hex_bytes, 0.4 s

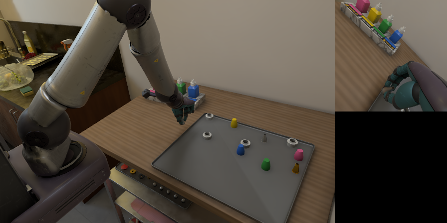R -4 548 800, 3 100 5, 41 -6 91, 8, tips 15 36 125, 23 60 125, 6 58 125, -10 42 57, -22 41 52. Base. Camera 627, -6 53 85, 99 11 0

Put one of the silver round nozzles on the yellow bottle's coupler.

A4BBDF7157FD811787FFF8008008008008008008008008007FF80D7F47FA8117F2800800800
